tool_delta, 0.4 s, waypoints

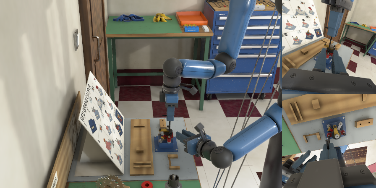R 115 719 1150, 0 100 0, 0 0 100, 4. L 157 753 1073, -51 17 84, 86 0 51, 20. Base. Camera 881, 0 47 88, 100 1 0

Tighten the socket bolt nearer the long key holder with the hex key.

R500500500499500401496 L500499500500500500500 B500500500
